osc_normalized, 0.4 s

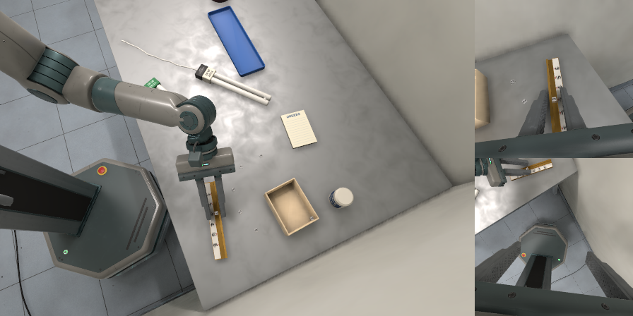R 354 -75 359, 0 0 -100, 0 -100 0, 128. L 597 81 29, 30 -65 -70, -91 -42 0, 26. Camera 665 14 684, -7 32 -94, 97 24 1

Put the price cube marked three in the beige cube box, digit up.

[0.000, 0.000, 0.000, 0.000, 0.000, 0.000, -1.00, 0.000, 0.000, 0.000, -0.002, 0.003, -0.001, 1.00]
